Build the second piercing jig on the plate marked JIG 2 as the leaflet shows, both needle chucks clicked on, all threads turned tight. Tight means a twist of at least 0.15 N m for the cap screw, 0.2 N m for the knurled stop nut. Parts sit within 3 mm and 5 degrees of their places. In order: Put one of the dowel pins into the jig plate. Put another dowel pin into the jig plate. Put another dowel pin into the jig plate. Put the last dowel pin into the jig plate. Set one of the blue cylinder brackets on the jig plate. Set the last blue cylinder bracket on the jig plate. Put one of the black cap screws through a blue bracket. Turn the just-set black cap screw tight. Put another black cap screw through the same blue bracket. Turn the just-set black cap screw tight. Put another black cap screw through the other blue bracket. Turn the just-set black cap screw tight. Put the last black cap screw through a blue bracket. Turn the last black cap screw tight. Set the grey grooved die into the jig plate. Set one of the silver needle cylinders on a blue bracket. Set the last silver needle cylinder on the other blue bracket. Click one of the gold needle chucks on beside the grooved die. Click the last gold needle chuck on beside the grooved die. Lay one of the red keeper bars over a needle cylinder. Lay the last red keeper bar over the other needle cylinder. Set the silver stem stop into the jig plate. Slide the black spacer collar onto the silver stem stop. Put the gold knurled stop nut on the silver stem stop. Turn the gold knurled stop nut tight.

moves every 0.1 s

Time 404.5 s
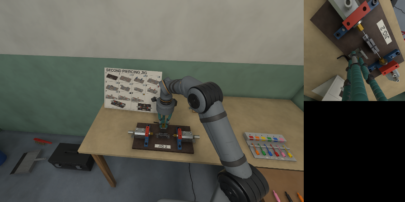C541 R519669383501600501489501401026e544572335

R501499500500553500500
R501499500500553500500e502503498
R501499500500552501500
R501499500500549501500
R501499500500532500500
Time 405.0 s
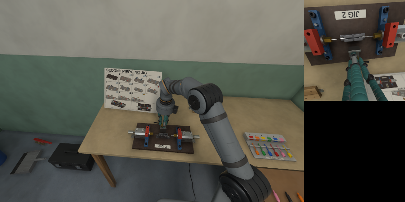C541 R519669383501600501413501450026e544573334

R501499500500512500510
R501499500500504500505
R501499500500499500500
R499499500500479500500
R499500500500458499500
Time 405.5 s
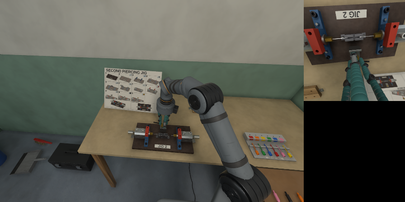C541 R519669384500600501422501437031e544573334

R499500500500449499500
R500500500500448500500
R500500500500448500500
R500500500500448500500
R500500500500447500500e501503501
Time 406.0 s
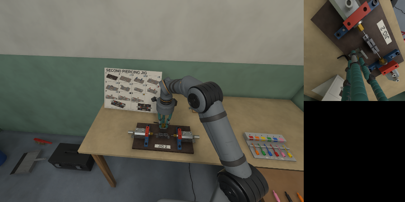C541 R519669384500600501510501400031e544571335

R500500500500447500500
R500500500501448500500
R499500500500448500500
R500500500500448499500
R501500500500448499500
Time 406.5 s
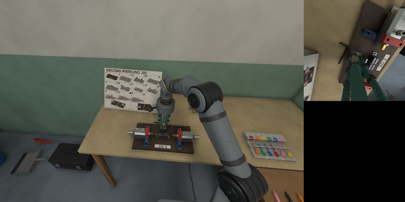C541 R519669384500600500584500445031e544571335

R501500500500448500500
R500500500500448500500
R499500500500448500500
R499500500500448500500
R500500500500448499500
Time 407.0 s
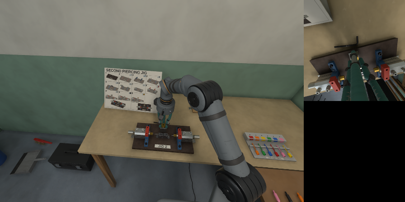C541 R519669384500600500592500540031e544571335

R500500500500448499500e500502499
R500500500500448500500
R501500500500448500500
R501500500500448499500
R500500500500448499500
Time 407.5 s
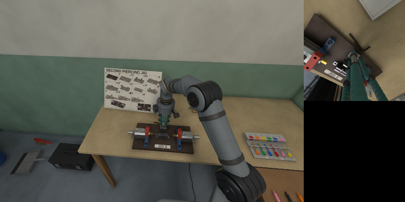C541 R519669384501600500506500600031e543571335

R499500500500448500500
R500500500500448500500
R500500500500448500500
R500500500500448499500
R500500500500448499500
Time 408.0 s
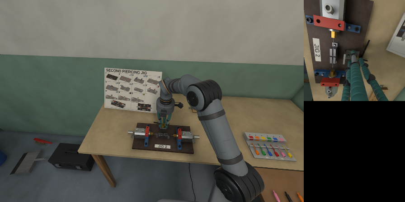C541 R519669383501600500420501560031e543570335

R500500500500451500500e501502500
R500500500500467500500
R500500500501484500469
R500500500500493500500
R500500500500497500500
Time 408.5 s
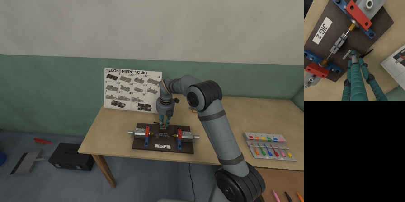C541 R519669383501600500402501520027e543570335

hold
hold
R501500500500500500500
hold
hold
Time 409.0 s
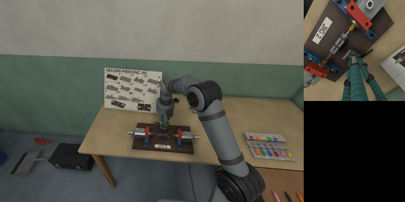C541 R519669383501600500402501519025e543570335

R501500500500522500500
R501500500500544500500
R501500500500552500500
R501500500500553500500
R501500500500553501500
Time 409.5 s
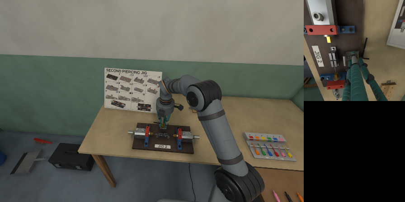C541 R519669383501600500448500585025e543570335

R501500500500552501500e503503499
R501500500500552501500
R501500500500553501500
R501500500500553501500
R501500500500552501500
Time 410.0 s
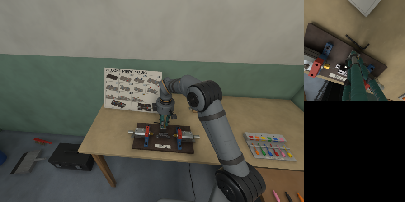C541 R519669383501600500544499590025e543570335

R501500500500552501500
R501499500500552501500e502503501
R501499500500553501500
R501499500500553501500
R501499500500552501500
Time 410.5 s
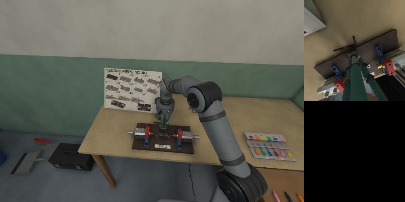C541 R519669383501600500599499512025e544571335

R501499500500552500500
R501499500500553500500
R501499500500553500500e502502498
R501499500500552500500
R501499500500552501500
